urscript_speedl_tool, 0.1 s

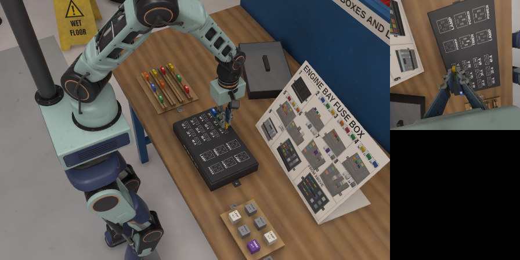R 95 1059 894, 0 100 0, -89 0 -46, 8. Base. Camera 1156, 0 78 63, 100 1 0

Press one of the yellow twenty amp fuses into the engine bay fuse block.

speedl(in_tool([0.000, 0.000, 0.000, 0.00, 0.00, 0.00]), a=5)
rq_move(255)
set_base([0.000, 0.000, 0.00])
